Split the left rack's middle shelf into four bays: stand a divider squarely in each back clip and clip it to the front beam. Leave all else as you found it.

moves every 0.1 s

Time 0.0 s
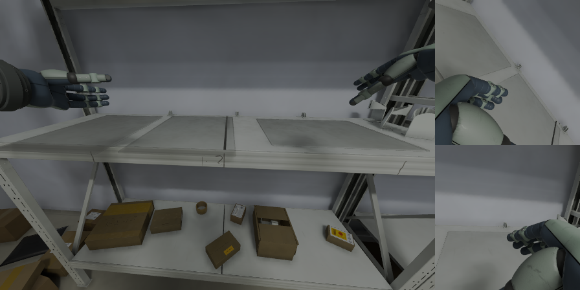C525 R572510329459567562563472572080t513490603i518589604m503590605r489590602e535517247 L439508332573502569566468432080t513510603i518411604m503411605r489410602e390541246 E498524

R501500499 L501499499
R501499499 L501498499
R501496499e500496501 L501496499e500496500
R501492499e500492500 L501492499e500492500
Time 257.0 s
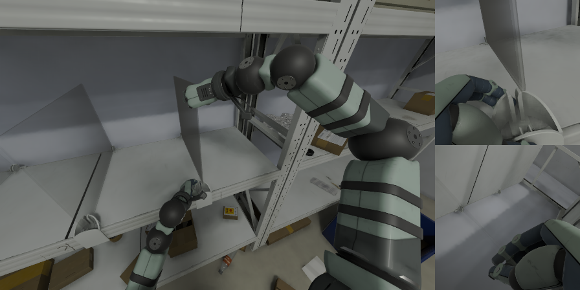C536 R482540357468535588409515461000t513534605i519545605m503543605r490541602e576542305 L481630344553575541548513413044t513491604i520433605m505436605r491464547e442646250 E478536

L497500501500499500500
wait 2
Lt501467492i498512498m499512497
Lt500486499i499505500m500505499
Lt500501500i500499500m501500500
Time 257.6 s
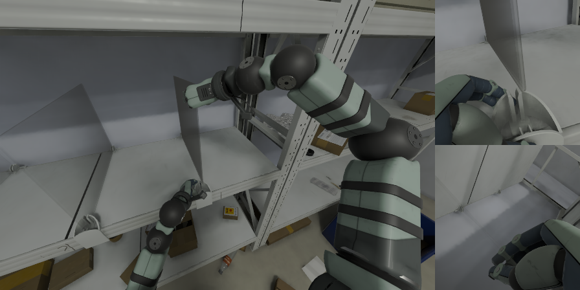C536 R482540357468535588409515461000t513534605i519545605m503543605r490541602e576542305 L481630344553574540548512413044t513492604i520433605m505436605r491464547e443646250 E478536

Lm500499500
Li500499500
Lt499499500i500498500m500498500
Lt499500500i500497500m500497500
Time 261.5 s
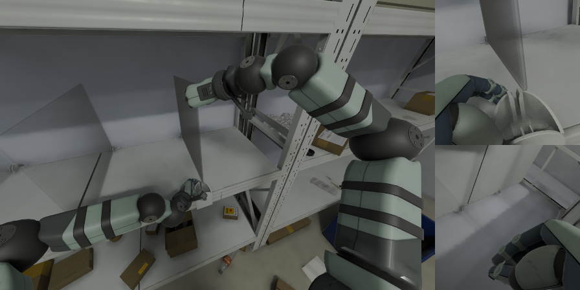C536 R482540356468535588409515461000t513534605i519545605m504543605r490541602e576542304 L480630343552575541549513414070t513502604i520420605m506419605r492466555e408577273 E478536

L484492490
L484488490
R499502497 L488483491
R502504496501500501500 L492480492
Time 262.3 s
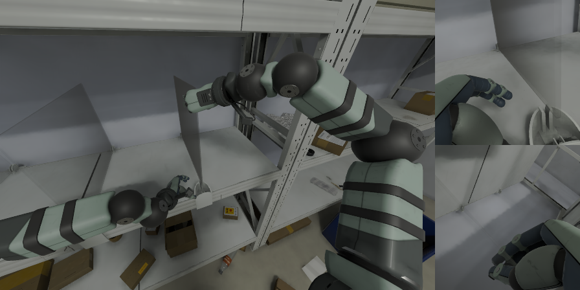C536 R482542354469533589409515462000t513534605i519545605m504543605r490541602e578543304 L472619338552575541549513414070t513502604i520420605m506419605r492466555e401569267 E478536

hold
L500499499
hold
hold
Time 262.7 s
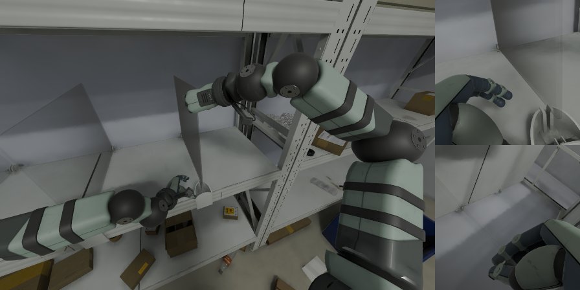C536 R482542354469534589409515462000t513534605i519545605m504543605r490541602e578543304 L472619338552575541549513414070t513502604i520420605m506419605r492466555e401568267 E478536

R500501497501500500500
R500503496t497532482
R501503495501500500500
R501503496501500500500
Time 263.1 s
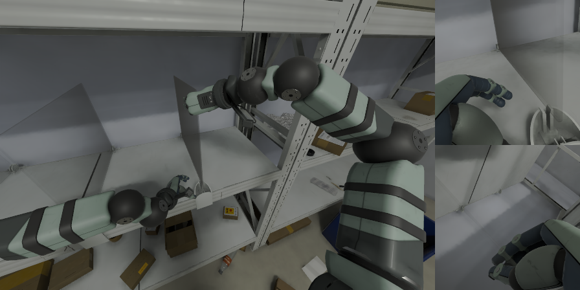C536 R482543353469533589409515462000t513534605i519545605m504543605r490541602e580544304 L472619338552575541549513414070t513502604i520420605m506419605r492466555e401568267 E478536

R500502496
R500502496501500500500
R500502496
R500502496501500501500
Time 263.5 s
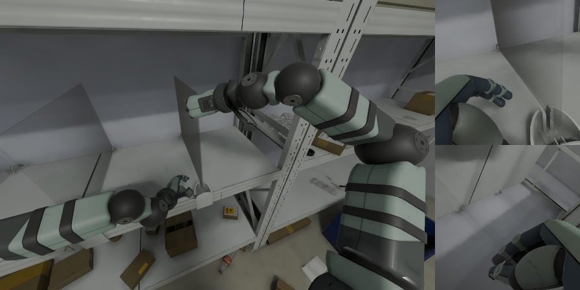C536 R483544352468531590409516462000t513534605i519545605m504543605r490541602e581545303 L472619338552575541549513414070t513502604i520420605m506419605r492466555e401568267 E478536

hold
R500499498
hold
hold
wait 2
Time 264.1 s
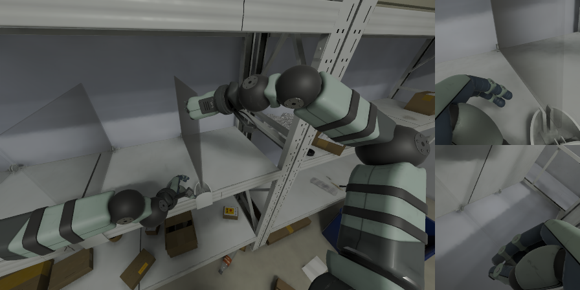C536 R483545352468531590409515462000t513534605i519545605m504543605r490541602e581545303 L472619338552575541549513414070t513502604i520420605m506419605r492466555e401568267 E478536

R499499498
hold
R498499497
hold
R499498498
hold
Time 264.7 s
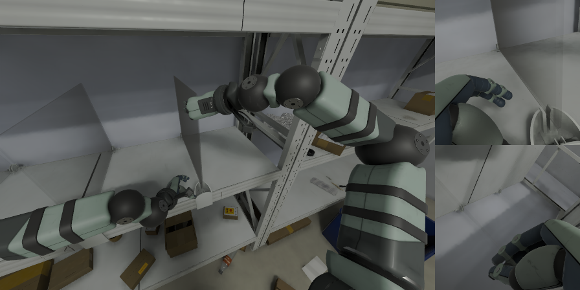C536 R483545351468531590409515462000t513534605i519545605m504543605r490541602e581545303 L472619338552575541549513414070t513502604i520420605m506419605r492466555e401568267 E478536

R501502496501500500500
R502507492502500500500
R503511489503500501500
R504513488504500502500
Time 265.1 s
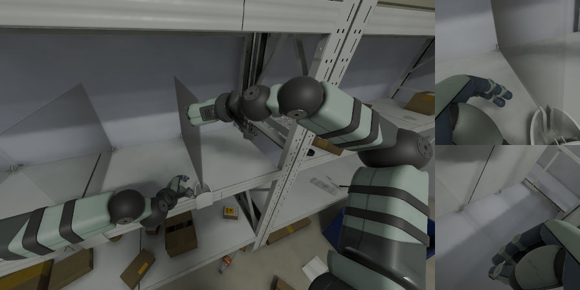C536 R484549349468527591408515463000t513534605i519545605m504543605r490541602e584547303 L472619338552575541549513414070t513502604i520420605m506419605r492466555e401568267 E478536

R504513489503500501500
R503511490503500501500
R502509491
R502508492502500500500
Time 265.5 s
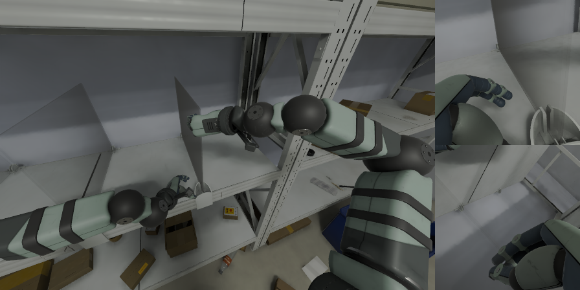C536 R485553346468523592408515464000t513534605i519545605m504543605r490541602e588550302 L472619338552575541549513414070t513502604i520420605m506419605r492466555e401568267 E478536

R502506494e502507503
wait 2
R501503497
hold
Rt498517493i499490496m500492496r500499499
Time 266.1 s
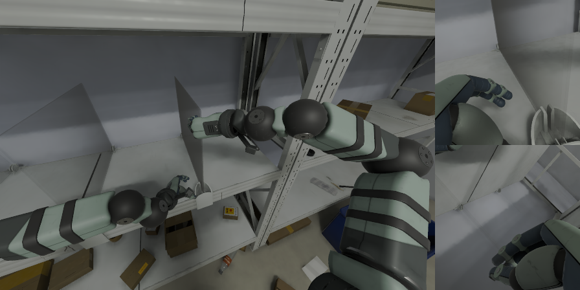C536 R485553345468522592408515464000t512534605i518545605m504543605r490541602e588552303 L472619338552575541549513414070t513502604i520420605m506419605r492466555e401569267 E478536

Rt500501500i500499500m500499500r500499500
Rt500499500i500501500m500501500r500501500
hold
Rt501500499i500501499m500501499r500502500
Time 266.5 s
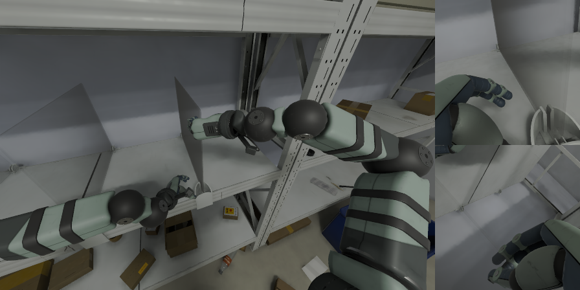C536 R485554345468522592408516464002t512531605i519547605m504545605r490542602e588552303 L472619338552575541549513414070t513502604i520420605m506419605r492466555e401569267 E478536

R500501499500500500500m500501499r500502500
Rt500496499i500504499m501505499r500505500
Rt500492500i500509500m501510500r500510500
Rt500490500i500514500m500512500r500513500
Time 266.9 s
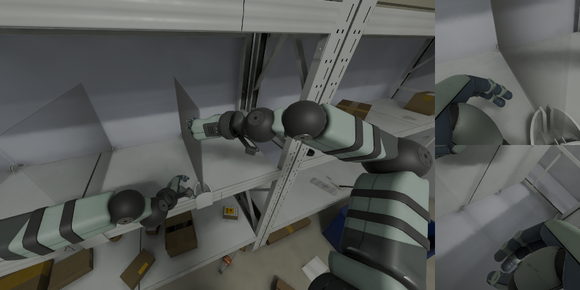C536 R485555345468523592408515464014t512526604i519554605m504552605r490550602e588552303 L472619338552575541549513414070t513502604i520420605m506419605r492466555e401569267 E478536

Rt500490500i499512500m499511500
Ri499506501m499507501r500509500
Ri499500501
hold
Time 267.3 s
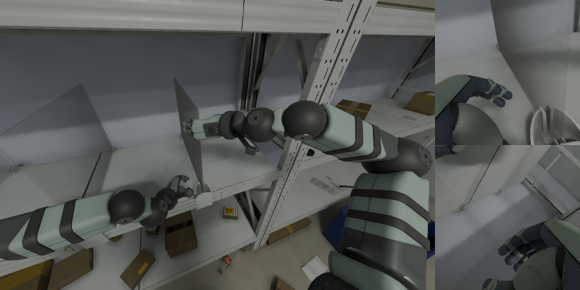C536 R485555345468523592408515464030t512519604i518562606m503561605r490560602e588552303 L472619338552575541549513414070t513502604i520420605m506419605r492466555e401569267 E478536

hold
hold
hold
R503496490 L500503491499501501500
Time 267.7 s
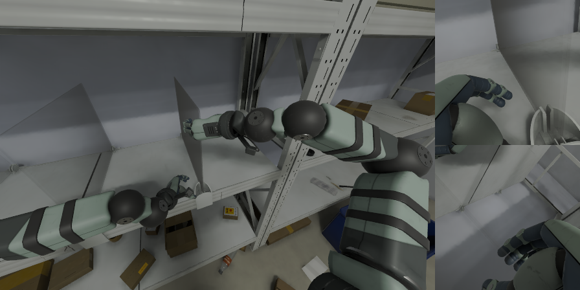C536 R485555345468523592408515464030t512518604i518561606m503561606r490561602e588552303 L472619338552575541548513413070t513502604i520420605m506419605r492466555e401569267 E478536

R506492480 L501508484499502501500
R508489473 L502511478498503502500
R509489470 L502513474498503502500e496508499
R511490471499500501500 L502514474498503502500
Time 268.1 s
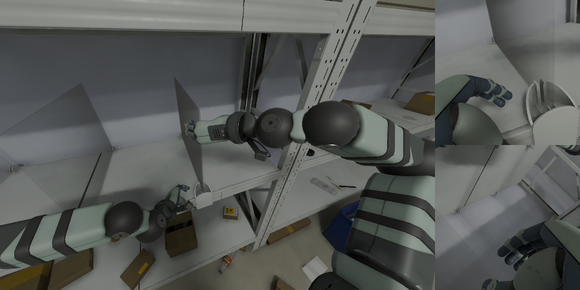C536 R489551334468522592408515464030t512518604i518561606m503561606r490561602e591550299 L473624329552577536544512411070t513502604i520420605m506419605r492466555e400570266 E478536

R514494474497499501500 L502515475497504502500
R520503481493498502500 L501516475497504503500
R527513488489498502500 L500516475498504502500
R531520492485497503500 L500516476498504502500
